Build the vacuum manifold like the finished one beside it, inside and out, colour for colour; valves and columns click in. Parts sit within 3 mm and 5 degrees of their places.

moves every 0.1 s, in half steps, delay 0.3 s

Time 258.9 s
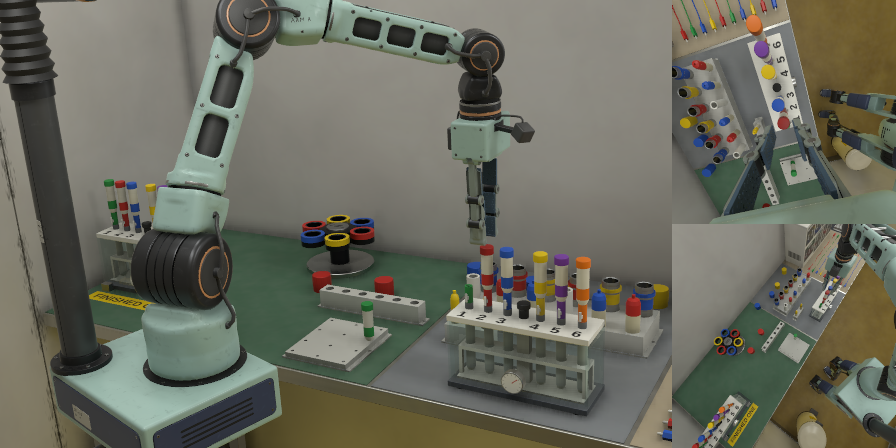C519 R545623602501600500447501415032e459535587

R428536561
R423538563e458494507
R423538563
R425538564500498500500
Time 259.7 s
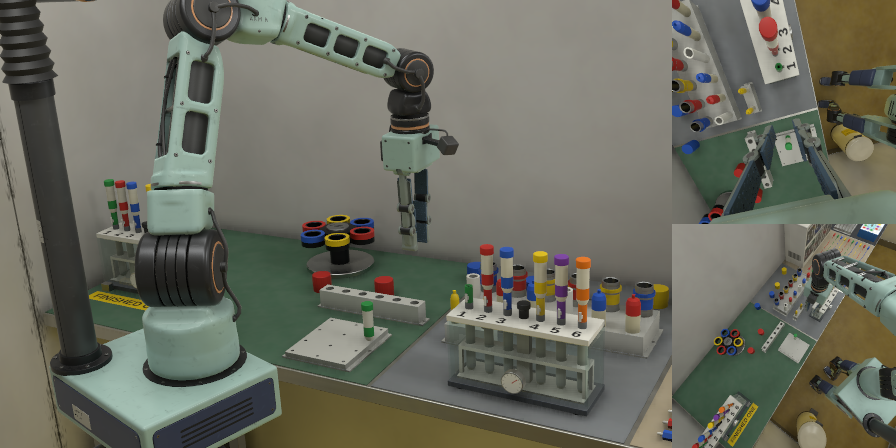C519 R517634624501600500448500415032e444532588

R448574544
R465580529
R482576515
R494562506e503524535
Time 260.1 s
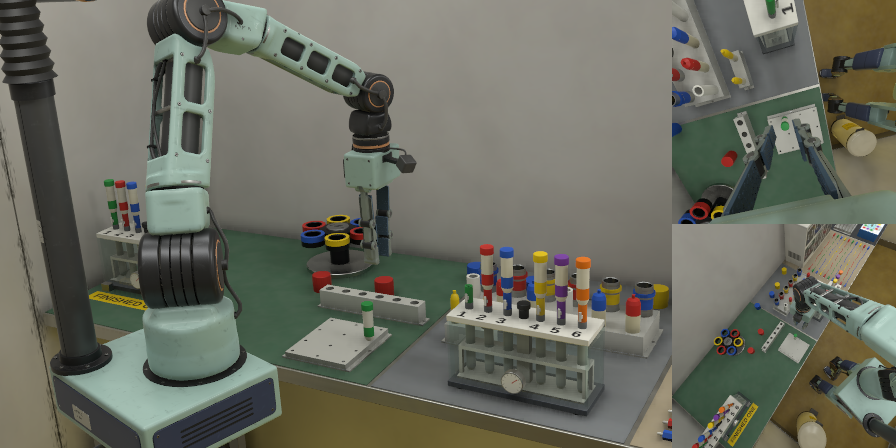C519 R501645638500600499448499415032e438534593

R497542501
R498522499
hold
R500500500
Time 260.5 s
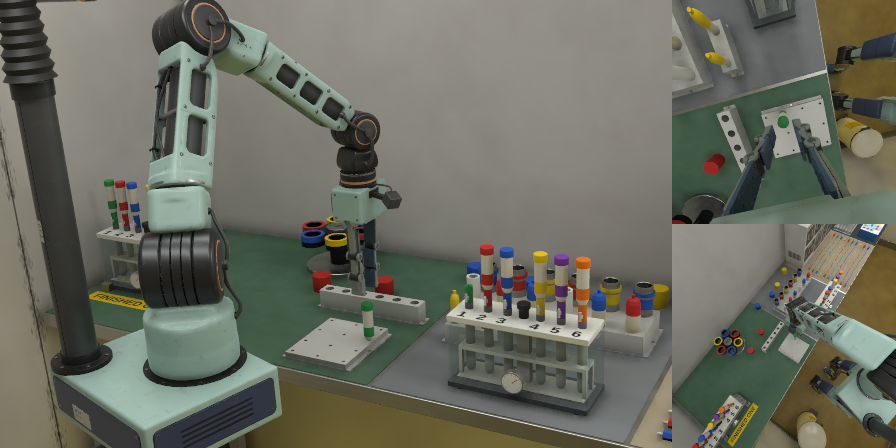C519 R496661642500600499448499415032e438539602

R500500500
hold
hold
R500504500
R500512500
